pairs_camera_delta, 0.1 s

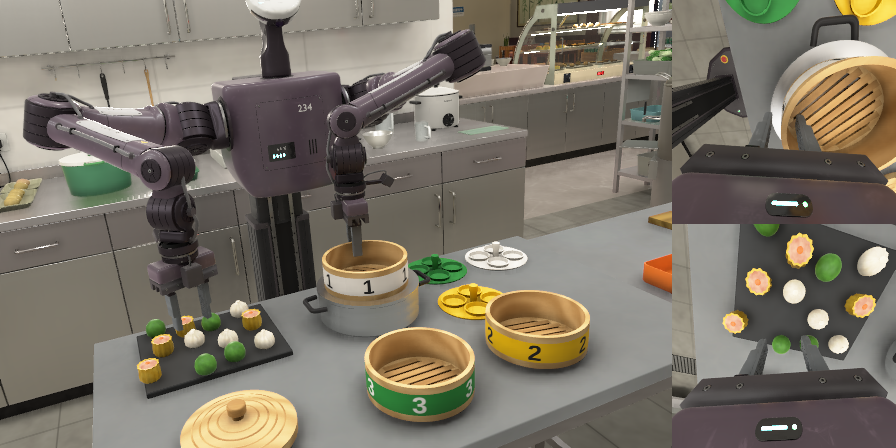R -267 173 1023, 8 94 33, 73 -29 62, 48. L 43 53 1246, 9 94 33, 21 31 -93, 33. Base. Camera 584, -8 -94 -33

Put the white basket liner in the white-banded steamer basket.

R: position x=+0 y=+0 z=+0 | L: position x=+9 y=-25 z=-8 rotation rx=+0.1 ry=+0.0 rz=-0.1 grip=+7 | base forward=+0 left=+0 turn_left=+0.0
